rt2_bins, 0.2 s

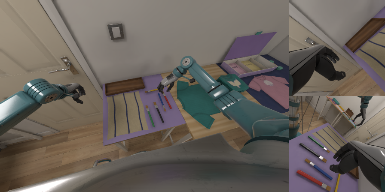R 477 -250 148, 0 0 -100, 1 100 0, 24, tips 15 27 125, 21 66 125, 4 66 125. L 498 261 209, 0 0 -100, -100 2 0, 44, tips 15 -18 124, 21 -77 125, 4 -77 125. Base. Camera 109 -17 668, 56 -13 -81, -23 -97 0

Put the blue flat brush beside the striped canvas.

0 128 128 111 128 128 128 192 128 128 128 128 128 128 128 128 128 128 128 111 128 129 128 136 128 128 128 128 128 128 128 128 128 128 128 128
